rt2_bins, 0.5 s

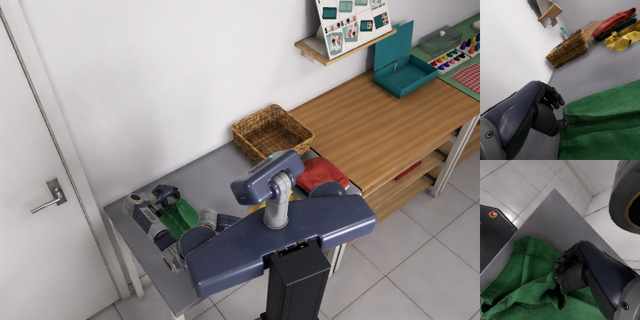R 320 143 843, 19 -36 -91, -14 91 -39, 5, tips 14 38 124, 21 58 126, 4 58 125, -13 60 122, -29 61 110. L 616 173 853, 12 -36 -93, -50 78 -37, 27, tips 15 -26 124, 21 -68 125, 4 -68 125, -12 -68 122, -28 -69 109. Base. Camera -603 373 2389, 63 -26 -73, -39 -92 0

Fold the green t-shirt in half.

0 127 132 129 125 128 128 180 128 128 128 128 129 127 128 132 128 129 128 128 129 129 128 119 157 148 148 141 171 183 128 128 128 128 128 128 128 128 128 128 128 128 128 128 128 128 128 128
